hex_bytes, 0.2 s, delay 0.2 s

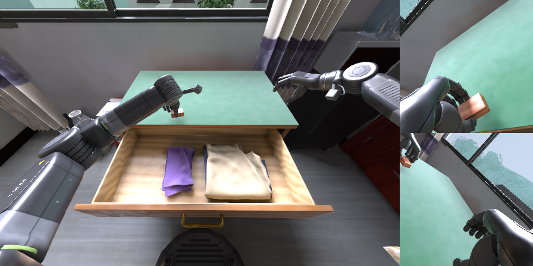R 362 341 513, -22 91 35, -66 -40 64, 54, tips 15 13 124, 21 81 125, 4 81 125, -13 82 121, -27 84 110. L -118 421 486, -2 100 5, 29 6 -95, 29, tips 15 -27 124, 21 -71 125, 4 -72 125, -12 -66 122, -27 -68 109. Base. Head 0 39. Camera 630, 0 76 65, 100 0 0

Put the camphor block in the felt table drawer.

80080080080080080070A8008008008008008008008008008008008008008008006CF9117DE81D80B861DA8801808807800800800800800800800800800800800800800800800800800
